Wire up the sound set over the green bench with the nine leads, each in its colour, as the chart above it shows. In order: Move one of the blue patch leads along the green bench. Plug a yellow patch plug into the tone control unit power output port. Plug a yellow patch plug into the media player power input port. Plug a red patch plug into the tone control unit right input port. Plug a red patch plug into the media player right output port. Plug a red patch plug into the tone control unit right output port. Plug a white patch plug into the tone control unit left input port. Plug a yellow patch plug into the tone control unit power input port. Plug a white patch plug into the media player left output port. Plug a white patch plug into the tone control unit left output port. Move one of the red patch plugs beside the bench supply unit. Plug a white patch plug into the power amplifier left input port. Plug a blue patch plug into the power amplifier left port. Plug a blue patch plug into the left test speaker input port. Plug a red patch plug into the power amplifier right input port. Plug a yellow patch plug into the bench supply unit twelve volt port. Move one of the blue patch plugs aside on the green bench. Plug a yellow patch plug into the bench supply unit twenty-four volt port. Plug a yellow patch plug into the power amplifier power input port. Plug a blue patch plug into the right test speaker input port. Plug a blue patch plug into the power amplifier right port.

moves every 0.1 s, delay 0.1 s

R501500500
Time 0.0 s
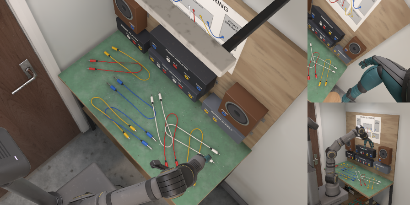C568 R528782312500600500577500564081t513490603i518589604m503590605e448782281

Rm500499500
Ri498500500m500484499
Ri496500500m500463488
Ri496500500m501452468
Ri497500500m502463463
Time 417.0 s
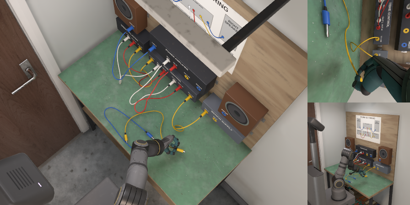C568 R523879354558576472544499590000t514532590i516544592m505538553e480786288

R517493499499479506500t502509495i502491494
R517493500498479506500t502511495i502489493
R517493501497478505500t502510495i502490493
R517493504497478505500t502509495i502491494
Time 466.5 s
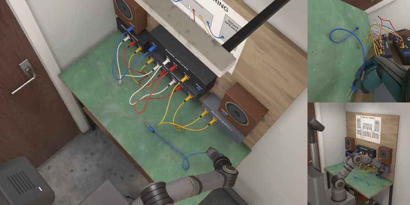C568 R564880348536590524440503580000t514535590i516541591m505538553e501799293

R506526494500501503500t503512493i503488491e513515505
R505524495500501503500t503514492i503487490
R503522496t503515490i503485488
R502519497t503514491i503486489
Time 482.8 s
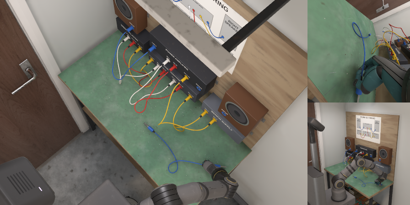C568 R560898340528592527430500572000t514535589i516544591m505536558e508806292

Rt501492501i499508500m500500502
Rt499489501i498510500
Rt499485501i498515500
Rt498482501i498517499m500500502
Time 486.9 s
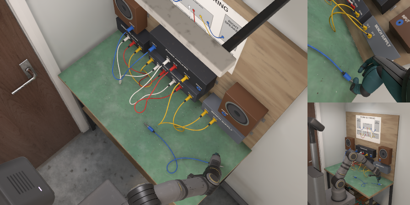C568 R561885338515599504536491593009t515524590i515554591m505537562e490791290

R501498499504521506500
R502498499504521506500
R501499499505521506500
R501499498505521505500
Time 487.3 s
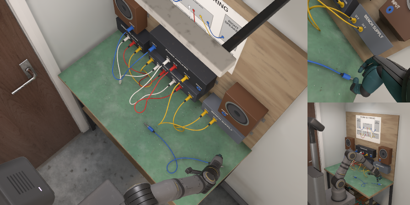C568 R561884338508600506563490577009t514524591i514555591m505537562e488790290

R501499498505521505500
R501500498505521505500
R501500499505521505500
R500500499505522504500
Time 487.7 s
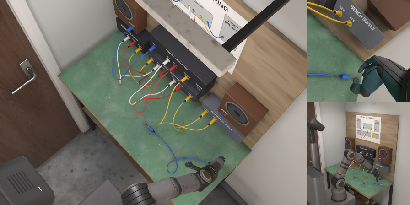C568 R561884337503599511581491558009t514524591i514555591m505537562e486789290

R500500499506522504500
R499500499506522504500
R500500499506521504500
R500500499506521503500
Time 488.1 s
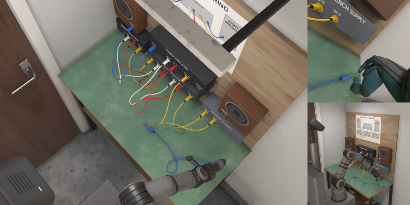C568 R561884337502598518594492533009t514524591i514555591m505537562e485788290

R499500499506521503500e497499500
R499500499506521503500
R499500499506522502500
R498500499507522502500
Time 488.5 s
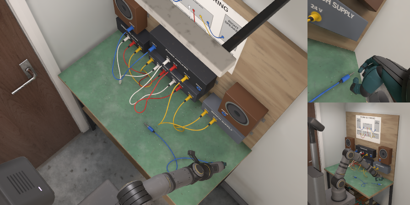C568 R561884337503597524600495508009t514524591i514555591m505537562e484788291

R497501500507522502500
R498501500507521501500
R498501500506521501500
R498501500506521500500
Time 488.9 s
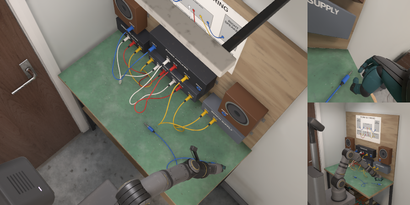C568 R560884337508595531598498480009t514524591i514555591m505537562e483788292

R497501500506522500500
R497501500506522500500
R497501501506522499500
R497502500506521498500
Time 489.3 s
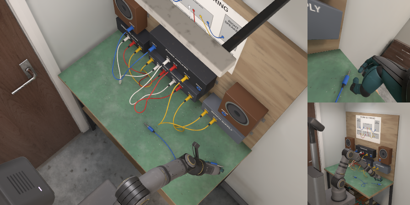C568 R559884338517592535589501455009t514524591i514555591m505537562e482789294

R497502501506521497500
R497501500506521497500
R497502501505522497500
R497502500505522496500
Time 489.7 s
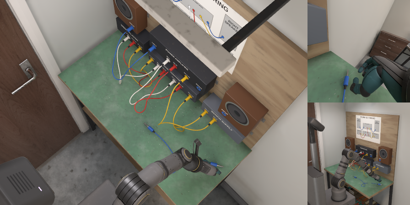C568 R559885338529589536575503434009t514524591i514555591m505537562e482790297

R497502501505521495500
R497502501505521494500
R498502502505521493500
R498503501504521493500
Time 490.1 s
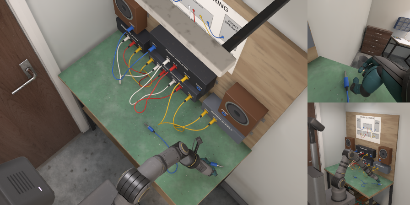C568 R558885338543584532555504417009t514524591i514555591m505537562e483792302

R498503501504520492500
R499504501504520491500
R501507501503518491500
R503510501502516492500
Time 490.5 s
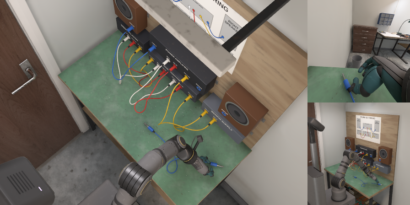C568 R558886338556579525536504407009t514524591i514555591m505537562e484796308

R506515502499510494500
R507518502497505497500
R507516501
R505511501498499500500
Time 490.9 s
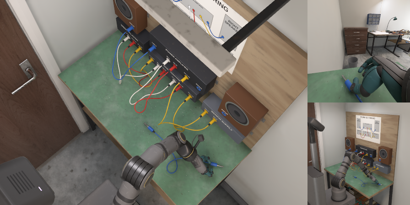C568 R559891339567573515519502402009t514524591i514555591m505537562e486803314

R503505500499499500500
hold
R501501500
hold
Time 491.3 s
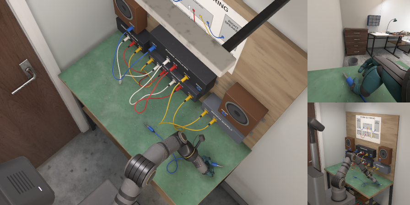C568 R561894339567573513519500402009t514524591i514555591m505537562e487805316

hold
hold
R497498501500504500500
R494497503500507500500
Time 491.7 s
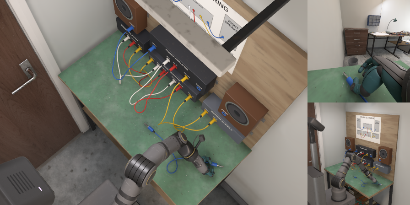C568 R561894339567573513519500402009t514524591i514555591m505537562e487805316

R490497506500510500500
R488498508499511500500
R488500508499508500500
R489502508
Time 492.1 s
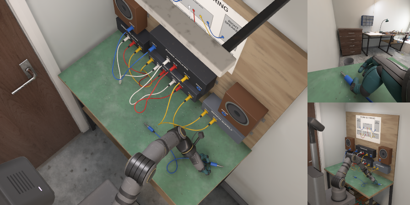C568 R557893341568573505508500400009t514524591i514555591m505537562e487807318

R492502505
R494502503
hold
hold
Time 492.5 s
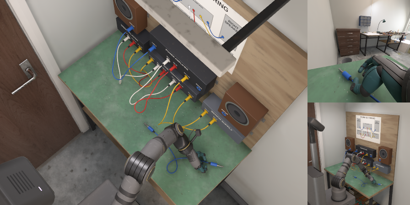C568 R554894343568573504506500400009t514524591i514555591m505537562e487809319

hold
R506505500
R511509501
R513512501
R510512500
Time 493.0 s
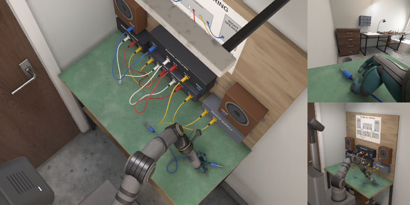C568 R555895343568573504506500400009t514524591i514555591m505537562e488810320

R506511499
R503510500501500500500
R502506500
hold
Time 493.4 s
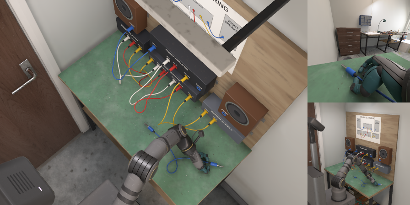C568 R558899343568573503505500400009t514524591i514555591m505537562e490814321

hold
Rt500503500i500498500
Rt500505500i501496501
hold
Ri500496500
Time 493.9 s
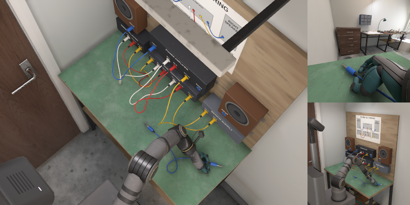C568 R558900343568573504505500400007t515526591i515554591m505537562e490814321

Ri500495500
Ri500495500
Rt499502500i500495500
Rt499503500i500495500
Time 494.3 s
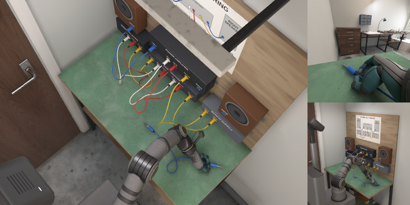C568 R558900343568573504505500400001t515529590i515549592m505537562e490814321

Rt499504500i500500501
Rt500503498i501497498
Rt501510494i502490494m500500498
Rt502516490i504484489m500500497
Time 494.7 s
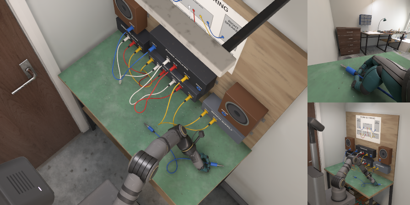C568 R558900343568573504506500400000t515531591i516547592m505536562e490814321

Rt502517490i503484489
R499496500m500500497
R498492500
R496485501t502514492i503487491m500500497
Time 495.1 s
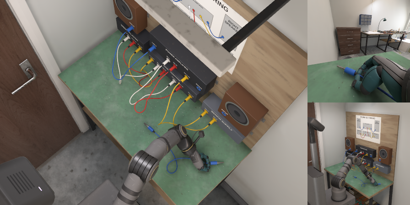C568 R558900343568573504505500400000t515532589i516544591m505537560e490814321

R495480501t501510495i502490494
R494478501t500507497i501493497m500500497
R494479501
R496485501m500500498
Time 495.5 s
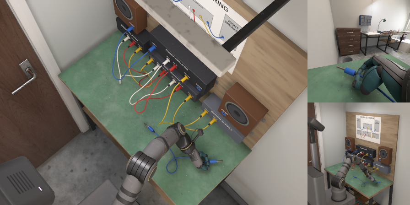C568 R557895344568573504506500400000t515532590i516544591m505537558e488810319

Rt501508496m500500498
hold
Ri502492495m500500498
hold
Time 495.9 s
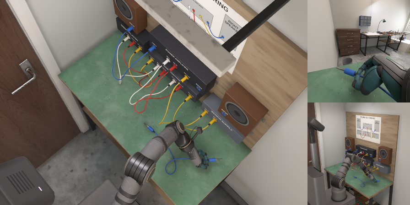C568 R555890344568573504506500400000t515532590i516545591m505537554e487808318

R501498500
R500492502500497501500
R498483505501493502500
R496472508502489503500
R495463511503486503500
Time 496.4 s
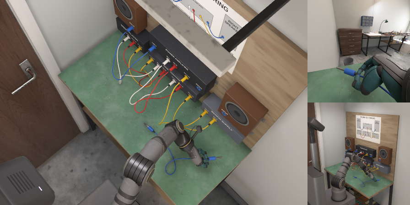C568 R555888345567574506509500400000t515532590i516545591m505537553e486806317

R495455514503483504500
R494450516503480505500
R494448517503479505500
R494448517503479505500
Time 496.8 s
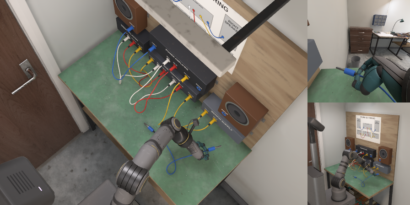C568 R552871351559577524531506405000t515532590i516545591m505537553e482796308

R495448517502480505500
R495450516502480506500
R495453515501481506500
R496458514501482505500
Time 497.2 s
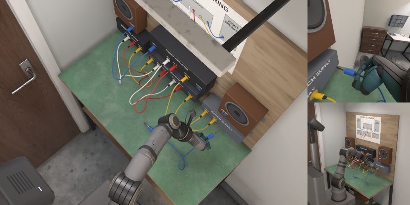C568 R550853358546580539553511416000t515532590i516545591m505537553e477788297

R500467514501486504500
R505478513501491502500
R509489512500495501500
R510497510
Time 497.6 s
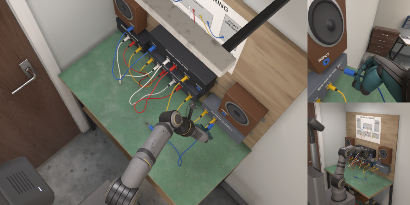C568 R549842363536581546565514425000t515532590i516545591m505537553e475786293

R509500507
R506500504
R504500502
hold
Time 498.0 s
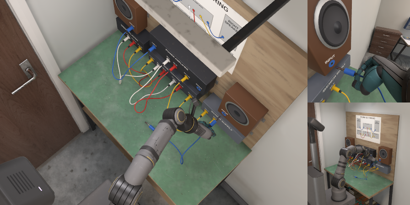C568 R552842365535581546566514426000t515532590i516545591m505537553e477787295

hold
hold
hold
hold
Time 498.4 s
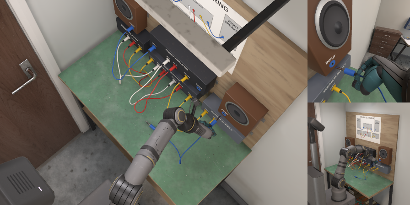C568 R552842366535581546566514426000t515532590i516545591m505537553e477788296

R502500501502501499500
R503500502503502498500
R504500503503503497500
R505500503503503496500
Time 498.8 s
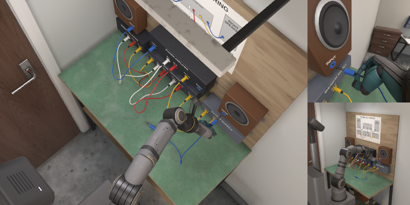C568 R553842366536580548566514426000t515532590i516545591m505537553e477788296

R505500503
R505500503502501498500
R505499504501501500500
R505500504
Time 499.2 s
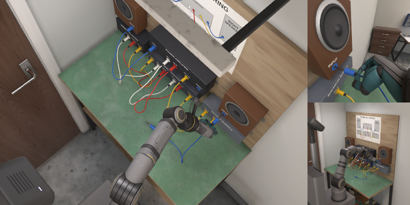C568 R554842367541577549564514424000t515532590i516545591m505537553e478788297

R506500504
R506500504
R507499504
R506499504
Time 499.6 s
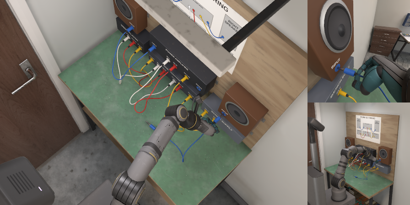C568 R556842369541577549563515424000t515532590i516545591m505537553e479789299

R506500504
R507500505t501509496i502491495m500501499
R507501507t502511495i502490494
R507501508t502512493i502488492
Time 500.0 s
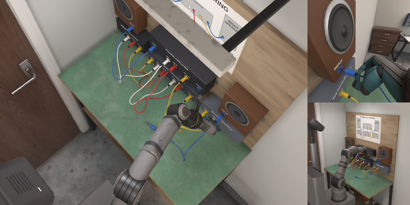C568 R558842370541577549563515424000t514532590i516545591m505538553e480791300

R506501507t503514492i503486491
R507500507t503515491i503485489
R509500508t503516490i503484488
R510501509
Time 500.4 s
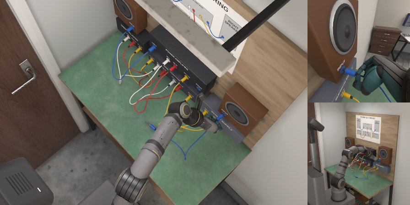C568 R559842372541577548563514424000t513533589i516545591m505538552e482792302

R510502510t504516491
R508501509
hold
hold
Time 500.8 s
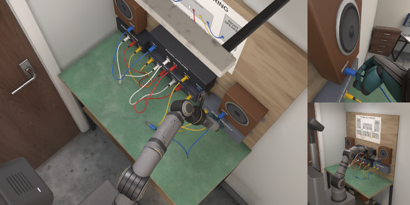C568 R561842373541577548563515424000t513533589i516545591m505538552e483794304

R504500503
R502499500
R500499498
R499499497
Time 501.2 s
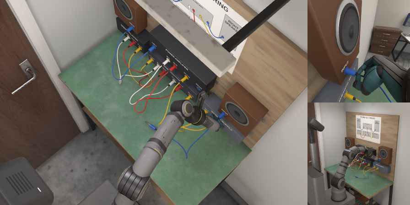C568 R561842373541577549563515424000t513533589i516545591m505538552e483793304

R499499497
Rt503515492i503485490
Rt502510495i502489494
hold
Rt503513493i503487492
R500500499i503487491
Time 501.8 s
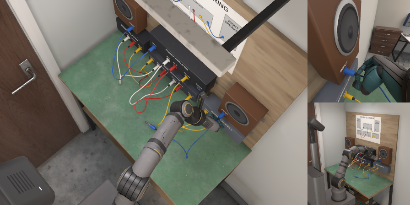C568 R561842373541577549563515424000t514532590i516544592m505538552e482793303

Rt502509495i502492494m500499502
Rt501499499i500502498m500500504
Rt501493501i499510500m500499508
Rt500492501i499510500m500499505
Rt500492501i499509501m500500503
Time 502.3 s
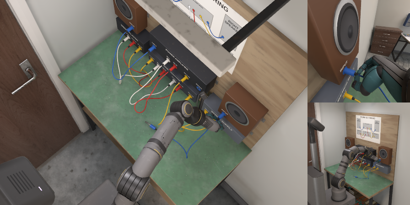C568 R560842373541577549563514424002t515529590i515550591m506537558e482793303

Rt500496500i500504500m500500504
Rt500499500i500501500
R500498499
R497490496
